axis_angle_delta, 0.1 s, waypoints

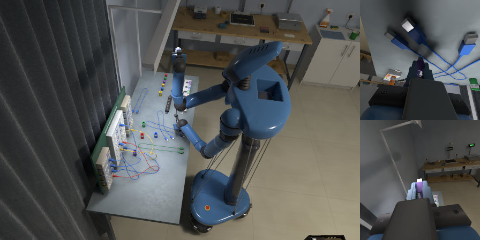R 463 -333 716, 17 -98 -9, -98 -17 1, 17. L 432 -248 34, 23 -54 -81, 91 41 -1, 17. Base. Camera 276 1291 1686, 6 -70 -71, -99 -14 5

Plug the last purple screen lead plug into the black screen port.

right position: -0.1 -0.7 -1.3; gripper: 0.0
left position: 0.5 1.0 1.3; rotation: 0.51 -0.41 0.75 0.1; gripper: 0.0
base: 0.0 0.1 0.0
